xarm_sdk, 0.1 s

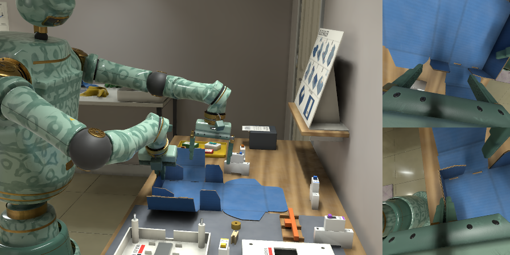R 439 34 48, -2 51 -86, 100 1 -2, 3. L 588 107 88, -9 0 -100, -100 -3 9, 110. Base. Camera 679 -1213 533, -11 96 -25, 99 12 1
right.set_servo_cartesian([438.7, 34.1, 47.8, -178.9, -30.5, 90.2])
right.set_gripper_position(20)
left.set_servo_cartesian([587.9, 107.2, 87.9, 174.8, 0.1, -88.3])
left.set_gripper_position(850)
base.move(0.0, 0.0, 0.0)

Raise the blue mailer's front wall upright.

right.set_servo_cartesian([438.5, 34.2, 47.2, -178.5, -30.2, 90.1])
right.set_gripper_position(4)
left.set_servo_cartesian([588.2, 107.0, 63.9, 175.1, 0.0, -89.1])
base.move(0.0, 0.1, 0.0)
